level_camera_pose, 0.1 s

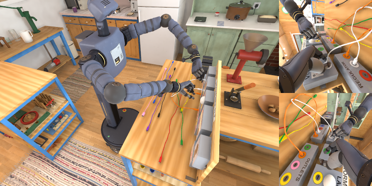R 289 656 623, 76 57 -32, 38 0 92, 12, tips 15 27 124, 15 66 125, 6 43 74, -10 40 66, -21 39 59. L 396 656 778, 61 66 -43, 58 0 82, 0, tips 23 -41 123, 16 -60 126, 6 -45 63, -10 -43 56, -22 -42 51. Base. Camera 1691, -5 70 71, 100 7 0
R572664406576557468538500592012t500500500i500500500m500500500r500500500l500500500 L599664444561566457558500582000t500500500i500500500m500500500r500500500l500500500 B500500500

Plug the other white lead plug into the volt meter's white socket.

R573665406575558469538500592012t500499499i500499500l501499500 L602665445563565458556500583000t498469483i507536481m500501500
